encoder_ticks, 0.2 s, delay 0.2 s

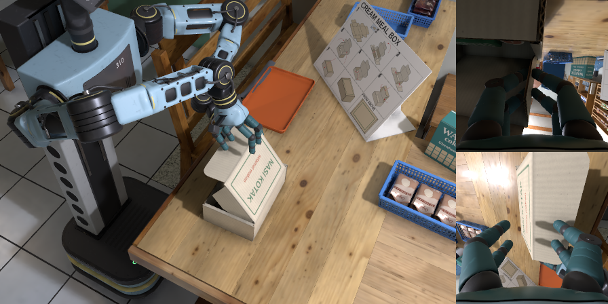R joints 124 7 -109 87 106 -74 -106, 502 34 234, 34 0 -94, -94 -3 -34, 65, tips 19 -41 131, 19 41 131, -19 41 131, -19 -41 131. L joints 84 54 -113 134 -7 -73 17, 512 134 126, 93 -11 -34, 10 99 -7, 0, tips 18 5 131, 19 -8 131, -19 -9 131, -19 5 130. Torso joints 605. Base. Camera 850 -695 1139, -31 57 -76, 88 48 1
3461,2133,804,3041,3251,1208,839,65,19,-41,131,19,41,131,-19,41,131,-19,-41,131,3001,2657,759,3572,1966,1216,2241,0,18,5,131,19,-8,131,-19,-9,131,-19,5,130,605,0,0,2048

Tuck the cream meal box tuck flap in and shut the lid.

3448,2126,797,3048,3232,1227,858,66,19,-41,131,19,40,131,-19,41,131,-19,-41,131,3002,2656,758,3568,1968,1217,2238,0,18,-6,125,19,12,119,-19,9,121,-19,-11,122,605,0,0,2048
